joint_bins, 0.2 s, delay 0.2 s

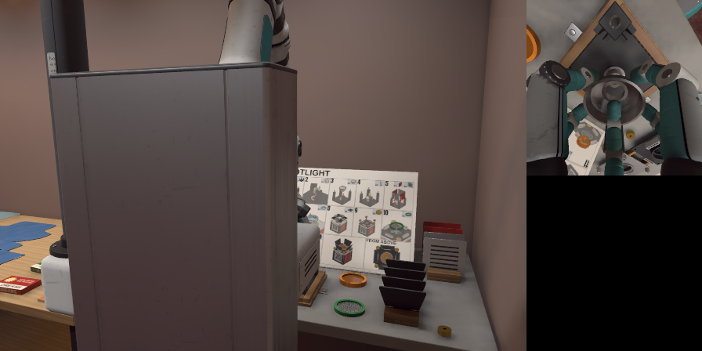R joints -7 20 130 0 30 -74, 455 49 906, 0 0 -100, 15 99 0, 44, tips 0 -43 146, 41 -13 147, 25 34 147, -3 4 144, -41 -13 147. Torso joints 703. Base. Camera -491 -257 1262, 92 35 -17, 36 -93 -1

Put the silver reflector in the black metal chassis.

129 132 130 132 118 123 47 128 128 128 128 128 128 128 128 128 128 128 128 128 128 128 128 128 128 128
